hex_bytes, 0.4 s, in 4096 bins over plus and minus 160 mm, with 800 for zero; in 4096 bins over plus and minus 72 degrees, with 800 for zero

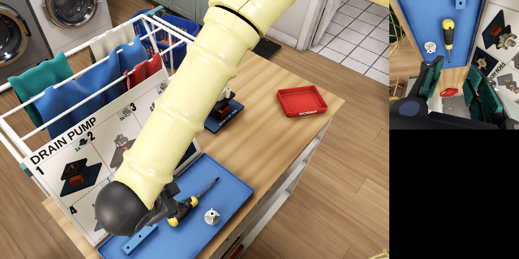R -48 630 319, 27 82 51, -52 -32 79, 47. Camera 817, 0 78 63, 100 0 0

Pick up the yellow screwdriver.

9DC7B89E187971967B953
